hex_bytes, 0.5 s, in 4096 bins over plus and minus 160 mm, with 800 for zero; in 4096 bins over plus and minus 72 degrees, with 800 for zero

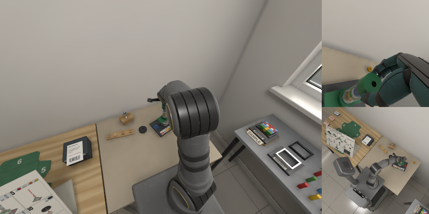R 25 567 529, -4 100 2, 21 -1 98, 33, tips 12 17 104, 18 63 105, 4 62 106. Base. Camera 750, 0 74 67, 100 0 0

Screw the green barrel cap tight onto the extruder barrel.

7F78138037CF7D9DF7C497FA7F27FE8008008007FA7EF7F7800800800
